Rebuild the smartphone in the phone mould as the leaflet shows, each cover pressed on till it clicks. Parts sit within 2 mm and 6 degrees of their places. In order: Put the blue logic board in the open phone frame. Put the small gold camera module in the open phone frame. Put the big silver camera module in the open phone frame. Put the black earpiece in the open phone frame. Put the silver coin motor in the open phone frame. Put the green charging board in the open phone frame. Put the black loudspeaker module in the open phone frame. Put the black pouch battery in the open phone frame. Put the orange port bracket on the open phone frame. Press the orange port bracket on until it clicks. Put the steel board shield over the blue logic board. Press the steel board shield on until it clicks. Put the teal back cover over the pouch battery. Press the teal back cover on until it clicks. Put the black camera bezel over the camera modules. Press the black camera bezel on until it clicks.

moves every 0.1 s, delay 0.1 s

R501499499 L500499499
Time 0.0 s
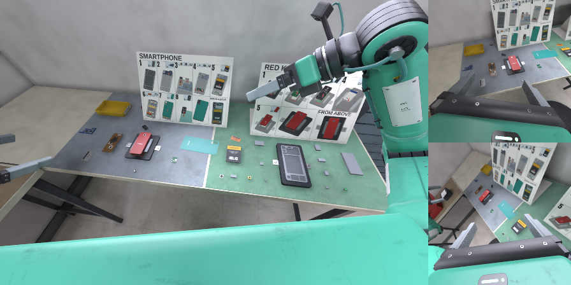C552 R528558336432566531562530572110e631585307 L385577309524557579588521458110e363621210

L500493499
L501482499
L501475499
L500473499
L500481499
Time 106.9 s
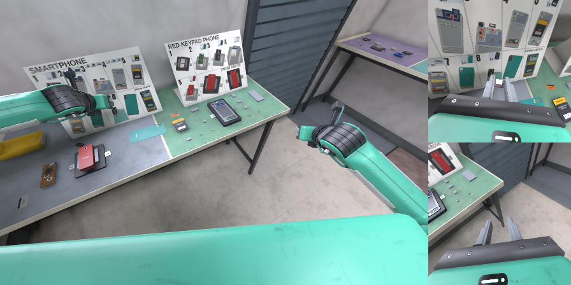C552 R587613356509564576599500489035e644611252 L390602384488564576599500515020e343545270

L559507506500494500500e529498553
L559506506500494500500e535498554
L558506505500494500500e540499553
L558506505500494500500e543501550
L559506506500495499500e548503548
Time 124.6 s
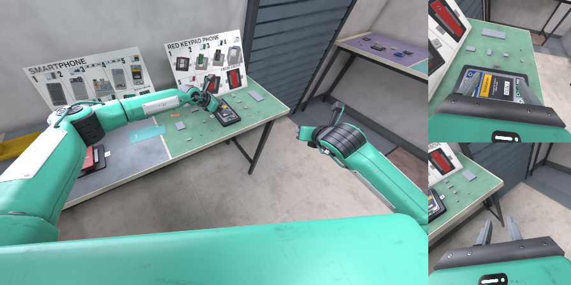C552 R587614355509564576599500489035e643611251 L512623408571559539548500412089e405577326

L499485498
L498494499
hold
hold
L500499499
B508497500
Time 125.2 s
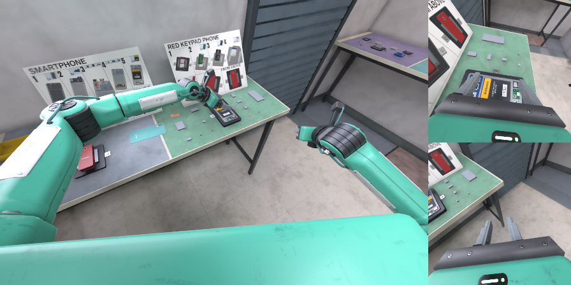C552 R587613355509564576599500489035e643611251 L512618408571559539548500412089e404573326

B521491500
B534486500
B541484500
B542484500
B537486500
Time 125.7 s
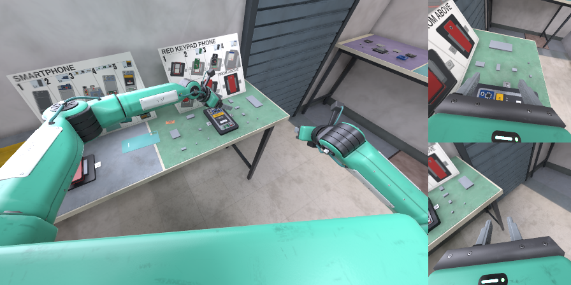C552 R587614356509564576599500489035e642611249 L512619408571559539548499412089e404573323

B526490500
hold
hold
hold
hold
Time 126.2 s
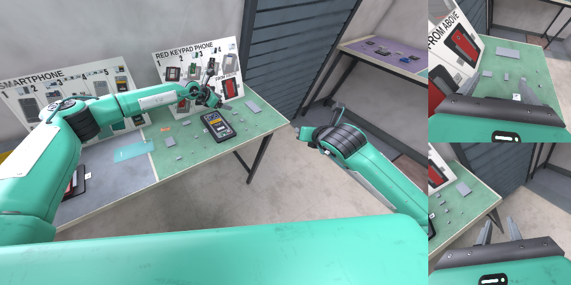C552 R587613355509564576599500489035e643611251 L512618408571559539548500412089e404573326

hold
L500501501
hold
hold
hold
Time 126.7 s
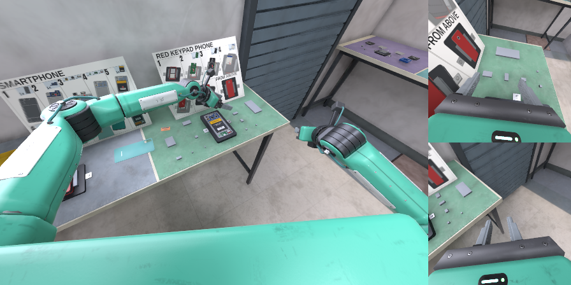C552 R587613355509564576599500489035e643611251 L512618408571559539548500412089e404573326

hold
L496489499499496503497
L491479497497492505500
L482479494495489507497
L474489491494486509500
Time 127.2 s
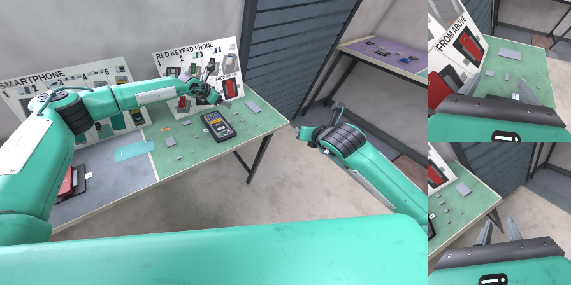C552 R587614355509564576599500489035e643611251 L509613408565563542555500416083e403566327

L469496490493485509497
L466500489492485509500
L465503488492485509497
L464504488492485508500
L464506487491485507497e491486495
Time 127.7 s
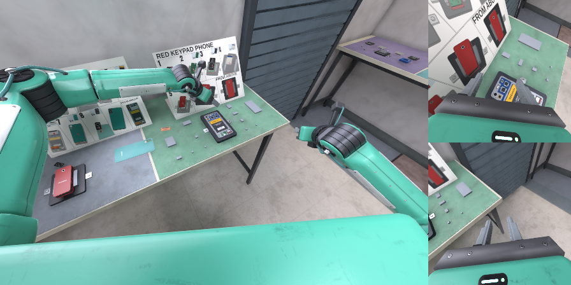C552 R587613355509564576599500489035e643611251 L492612402540578547576500435077e396551325

L464506487490485507500
L464505486490485506497
L464506485490485506500
L464505486490485505497
L465505486489486505500
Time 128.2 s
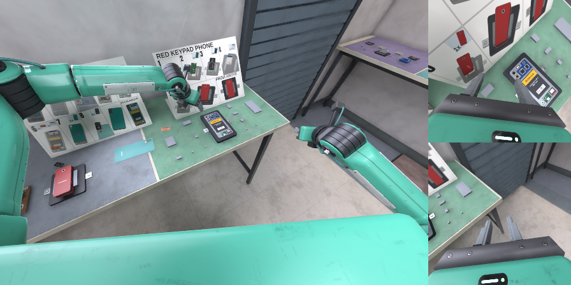C552 R587613355509564576599500489035e643611251 L473616395518590540591500459068e390545321

L465505485489486504497
L466505485489485503500e491495494
L465505485489485503497
L466505485489485503500
L467507485489485502497
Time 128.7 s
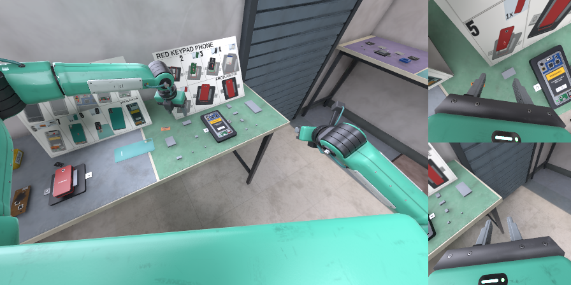C552 R587613355509564576599500489035e643611252 L454619388504597524599500486062e384543318

L469509485489485501500
L472512486489486500500
L476515488489487499500
L485518491491489499500
L493519495494492500500
